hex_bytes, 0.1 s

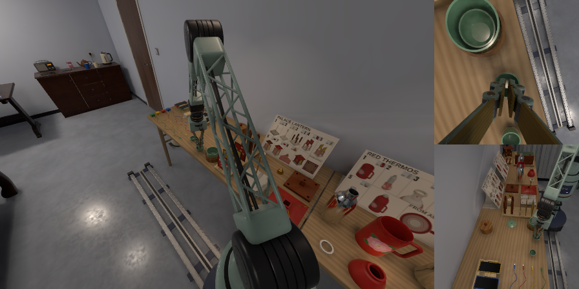R -137 766 904, 0 100 0, -95 0 -30, 6. Camera 825, 0 64 77, 100 0 0

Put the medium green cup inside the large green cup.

7FE7FE81F800800800F45
